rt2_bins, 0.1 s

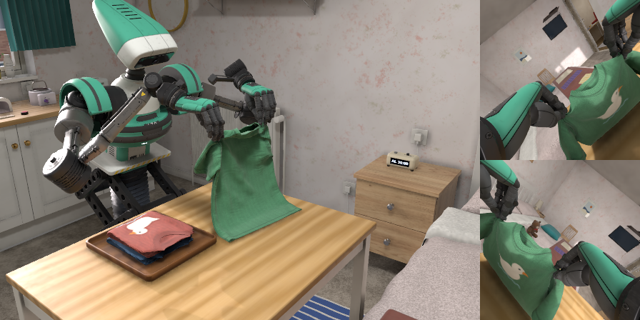R 542 -88 267, 40 14 -91, 85 30 42, 0, tips 15 41 125, 22 54 127, 4 51 126, -13 47 122, -28 49 109. L 543 110 266, 40 -14 -91, -86 29 -42, 0, tips 13 -44 124, 21 -48 125, 5 -51 126, -13 -47 122, -28 -49 109. Base. Camera 1342 -932 604, -61 72 -33, 77 64 -2

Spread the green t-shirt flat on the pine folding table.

0 137 128 136 129 122 127 255 128 128 128 128 128 128 128 128 128 128 128 128 128 128 128 137 129 137 126 122 130 255 128 128 128 128 128 128 128 128 128 128 128 128 128 128 128 128 128 128
